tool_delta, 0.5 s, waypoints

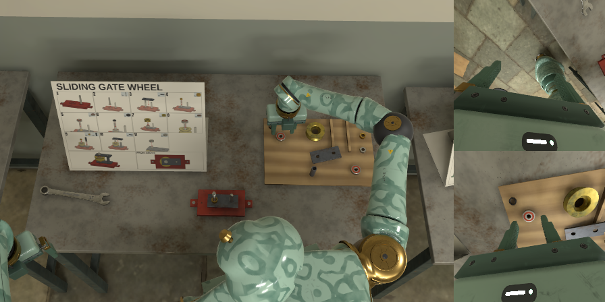R 167 1325 729, -1 100 0, 100 1 6, 46. L -441 1080 251, 0 100 0, 84 0 54, 110. Base. Camera 2222, 0 90 44, 100 0 0

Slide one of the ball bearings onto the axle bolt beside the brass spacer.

R501499534500500500500 L500500500 B500500500
